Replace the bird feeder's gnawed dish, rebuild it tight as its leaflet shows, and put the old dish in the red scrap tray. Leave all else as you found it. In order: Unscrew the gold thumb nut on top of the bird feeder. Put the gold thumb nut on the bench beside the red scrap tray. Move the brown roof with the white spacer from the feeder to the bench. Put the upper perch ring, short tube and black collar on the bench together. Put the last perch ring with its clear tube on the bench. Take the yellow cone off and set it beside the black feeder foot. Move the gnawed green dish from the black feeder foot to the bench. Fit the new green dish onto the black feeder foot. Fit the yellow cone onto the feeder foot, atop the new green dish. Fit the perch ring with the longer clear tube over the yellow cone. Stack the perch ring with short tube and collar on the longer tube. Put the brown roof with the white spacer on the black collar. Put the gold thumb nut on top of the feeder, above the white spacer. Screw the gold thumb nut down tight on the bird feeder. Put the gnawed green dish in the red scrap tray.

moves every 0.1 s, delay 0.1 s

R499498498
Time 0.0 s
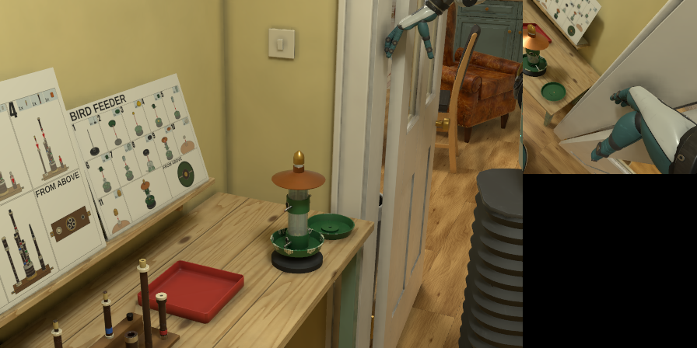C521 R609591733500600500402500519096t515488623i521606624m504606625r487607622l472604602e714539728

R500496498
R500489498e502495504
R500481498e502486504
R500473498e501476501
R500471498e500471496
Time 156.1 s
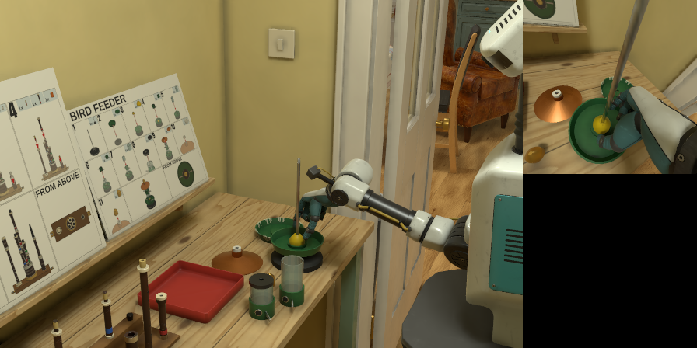C521 R529685646461591486468500595037t515511624i514582625m506544573r490542564l478540558e619662581

R506489499r500499501l500500501
R503494498r500499501
Rl501499501
Rr500499501
hold
hold
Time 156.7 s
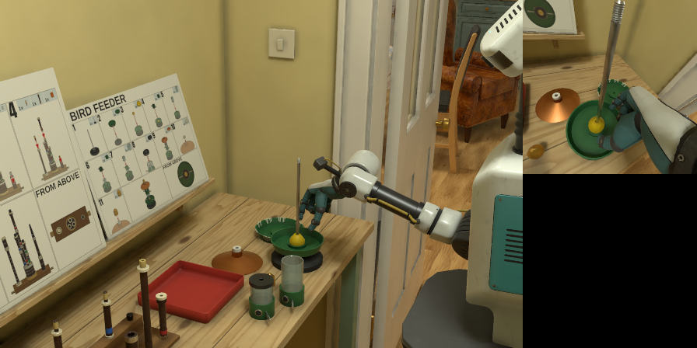C521 R531681646460590486467500594037t515511624i515582625m506543574r490540566l479539560e621661582

Rt500499500i501501500
Rt500494501i502507501m499501511
Rt500486500i505513501m498512532
Rt500481499i506520499m499542546
Rt500483498i506513499m501554537
Ri504509498m502544517
Rm501526502
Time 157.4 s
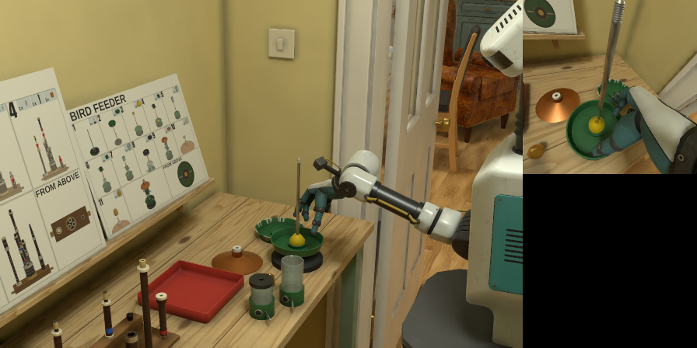C521 R531681646460590486467500594092t515489623i522603625m506589626r490540566l479539560e621661582

hold
hold
R504498497500499500500t500509501i501491501m500490499
R509498494499498501500m500489500
R516499490499495502500t500508501i500493501m500495500
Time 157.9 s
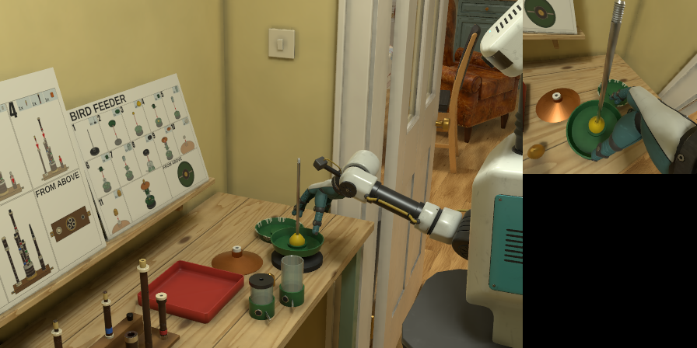C521 R532681645460590485466500594092t515493624i524600625m506599625r490540566l479539560e624660583

R522499485498493503500t500505501m500498500
R527500476497489504500t501514501i499493501m500493500r500501498l500500498
R528500469496486505500t500505500i500498500m500497500r500500499l500500499
R521501462496484506500t500512500i500494500m500494500r500500498l500501498
R509501459495484506500t500493499i500502499m500503500r500500501l500500501
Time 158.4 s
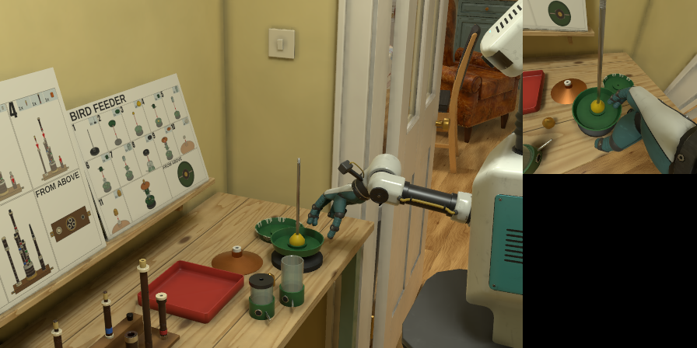C521 R544682635458587475451501587072t515506625i523592626m506592625r490540565l479539559e652644590

R493501457495484506500
R479502459495485506500
R470505462496486505500t500497500
R468508465497488504500
R472510471498492503500
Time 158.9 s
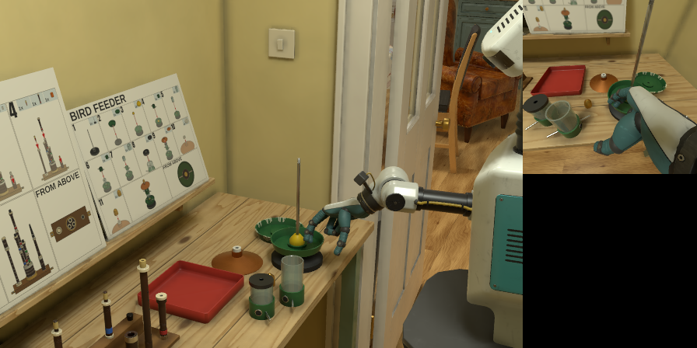C521 R536684614458580457430501571080t515499624i523594625m506594625r490540566l479539560e646655583

R479512477499495502500
R487510485
R493507491500499501500
hold
hold
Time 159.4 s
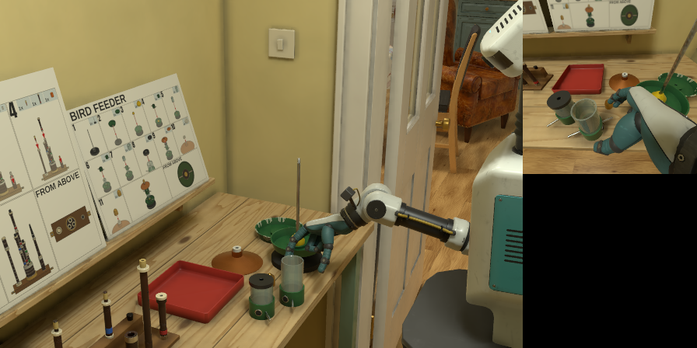C521 R528689605459578453425500566080t515499625i523594625m506594625r490540566l479539560e638665575

R500499499
hold
hold
hold
R498502497i500499500
R495507494t500506500i500496500m500497500l500500499
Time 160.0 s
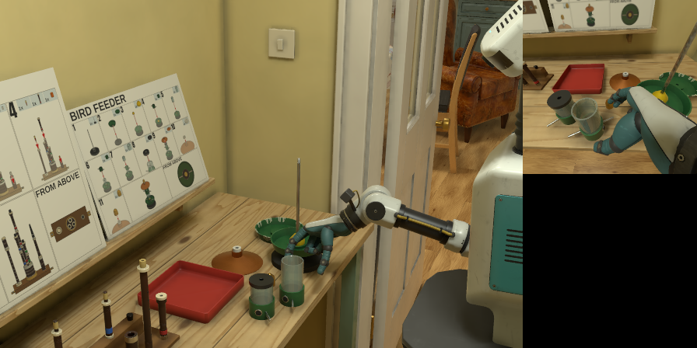C521 R528690605459578454425500566080t515499625i523594625m506594625r490540566l479539560e637665574

R491516488t500502500i500498500m500498500l501500500
R487523484t500507500i500496500m500496500l500500499
R486524484t500499500i500501500m501500500l500500501
R488520486
R492514490m500501500
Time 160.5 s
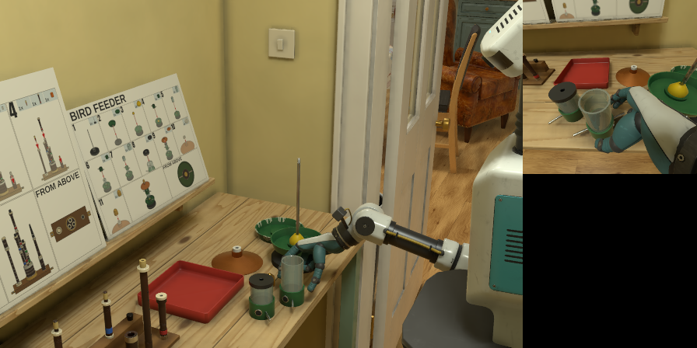C521 R522700599459578453425500566074t515503625i523591625m507592625r490540566l479539560e629673563

R495509493
R497503496
Rl500500499
hold
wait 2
Rt500504500i500494500m500495500
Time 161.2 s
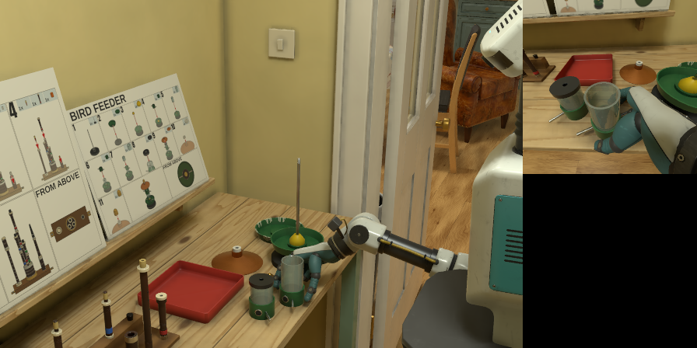C521 R521703597459578453425500566075t515502625i523592625m506592625r490540566l478539559e627674560

hold
Rt500504500i500494500m500495500
Rt500504500i500494500m500495500
Rt500504500i500494500m500495500
Rt500504500i500495500m500495500
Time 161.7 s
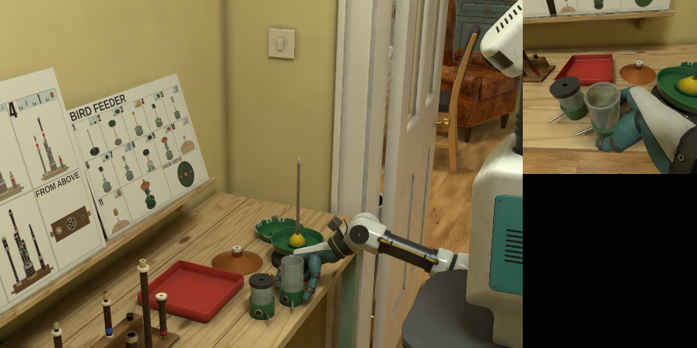C521 R521703597459578453425500566060t515508625i523582625m506584625r490540566l478539559e627674560

Rt500504500i500495500m500495500
Rt500504500i500499500m500495500
Rt500499500m500495500
Rt500501500i500499500m500499500
Rt500506500i500497500m500499500r500500499
Rt500512499i500495500m500497499r500500497l501501498
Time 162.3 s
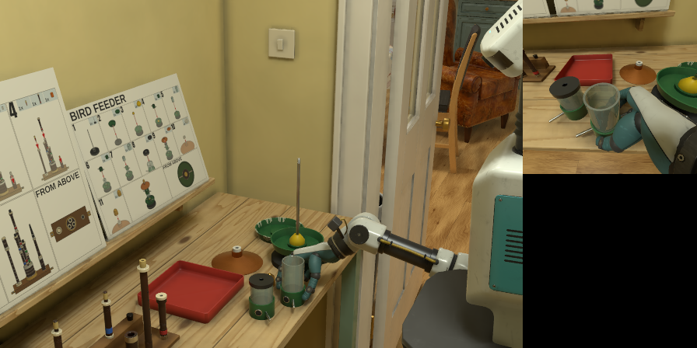C521 R521703597459578453425500566055t515509625i523580625m506579625r490540566l478539559e627674560

Rt500513499i500494500m500495499
R500496499r500500497l501501497
R500491499t501512499i499492499m500493499r500500497
R500483499l500500498
R501475500r500500497l500500498
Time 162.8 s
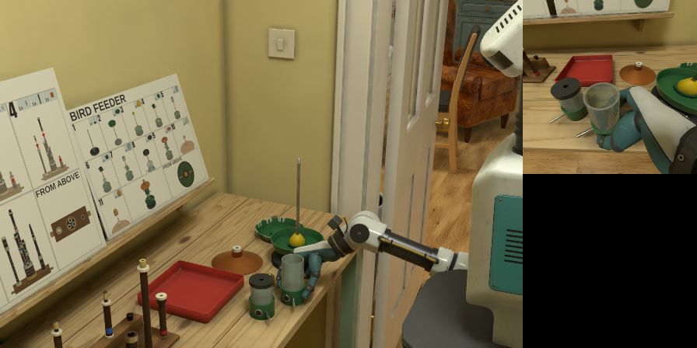C521 R521701597459578453425500566053t515511624i523579625m506579625r490540561l479540556e627674561

R501466501500501500500
R501459502500503500500i500494499r500501497l500501498
R501451505500505500500
R501445507500507500500t502513499r500501498l500501498
R502441510500509500500
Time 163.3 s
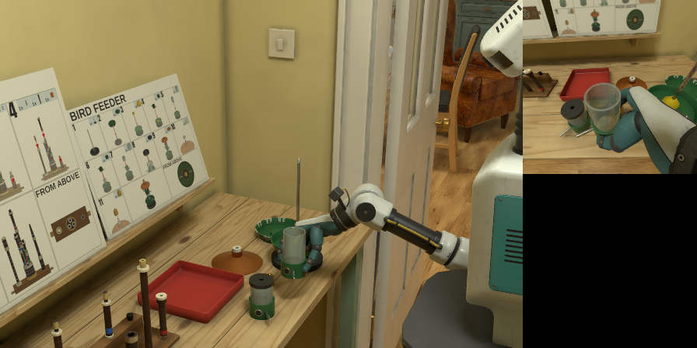C521 R521680600456578456430500571053t515510624i524579625m506578625r490541557l478541553e628670569

R502440513500510500500
R503442516500511500500r499501499l500501499
R503442519500512500500
R504443524500512500500
R504447528500512500500
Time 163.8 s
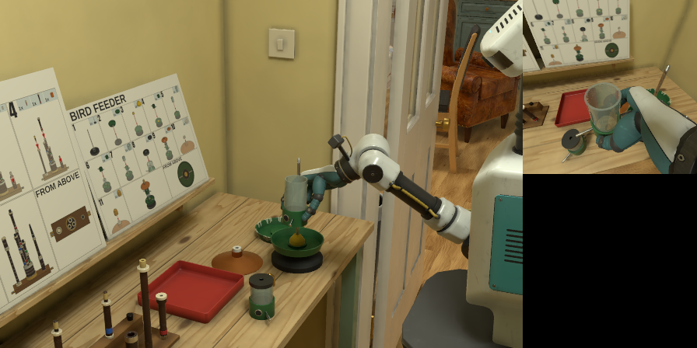C521 R522651610448578466445500584053t516511624i524579625m506578625r490542556l478542551e625660583

R504450533500512500500
R505453537500512500500
R505459541500512500500
R506464543500512500500
R506474541500510500500
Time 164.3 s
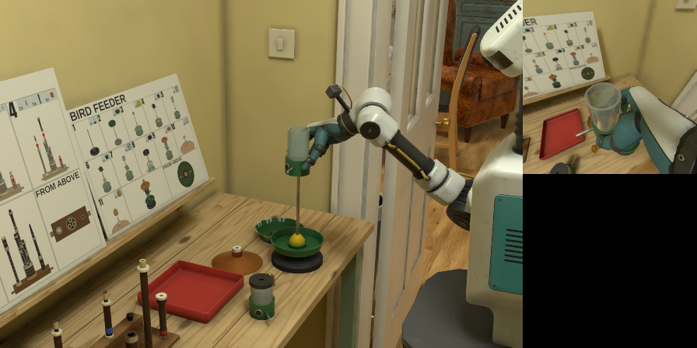C521 R525630630442578477464501593053t516511624i524579625m506578625r490542556l478542551e619646596

R505481537501509500500
R504489530501507500500
R503495522501505500500
R502501513501503500500
R501504506500502500500
